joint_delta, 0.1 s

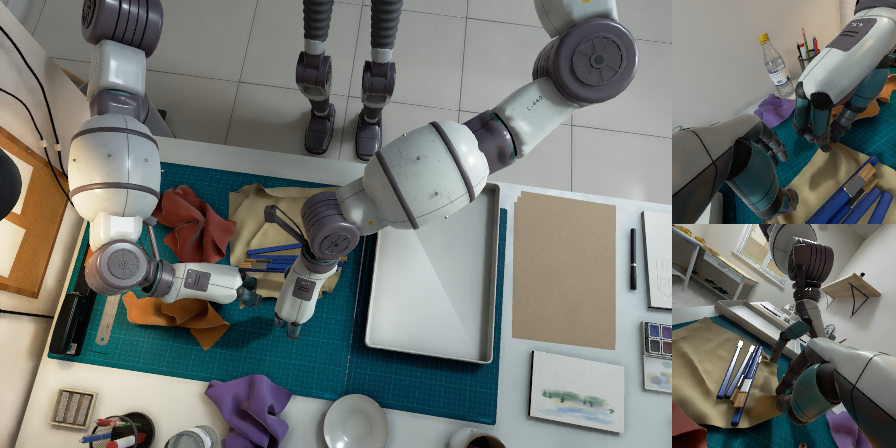R joints 61 23 -39 54 94 -75 -84, 794 -117 61, 2 28 -96, 3 96 28, 0, tips 22 51 152, 30 69 154, 6 67 153. L joints 82 25 -92 80 43 -52 66, 792 -17 54, -9 -11 -99, -99 12 7, 48, tips 22 -24 153, 30 -92 155, 5 -93 154. Torso joints 529. Base. Camera 924 78 1038, -29 -3 -96, -14 99 1

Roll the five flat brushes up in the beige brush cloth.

R495499514493519496482500t501508497i500492497m500498499 L493478508482497467544498t500498500i500501500m500500500 B500500500
